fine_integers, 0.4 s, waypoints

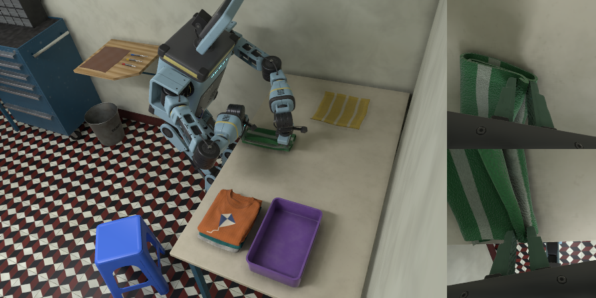R 298 -81 816, -2 23 -97, 6 -97 -23, 16. L 525 -66 818, -3 23 -97, 7 -97 -23, 16. Base. Camera 998 -1267 2118, -41 58 -70, 88 46 -13
29800,-8122,81599,-29112,-923,120,1635,52515,-6585,81765,-29093,-1082,294,1618,0,0,0

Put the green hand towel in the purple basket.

29745,-10565,82291,-30159,-968,30,2036,52481,-8998,82506,-30156,-1102,258,1794,-1,-21,-1
